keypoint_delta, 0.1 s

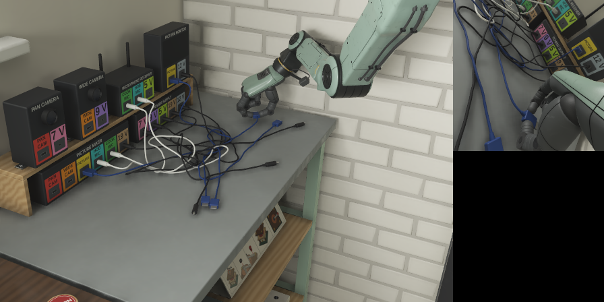R 105 690 1567, -3 98 21, -99 0 -13, 6, tips 23 39 129, 24 73 131, 8 54 75, -14 52 67. Base. Camera 707, 1 46 89, 100 -2 0

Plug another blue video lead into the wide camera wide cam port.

R499507503488500500500500497t504528483i506473482m500500500r500500500 B500500500
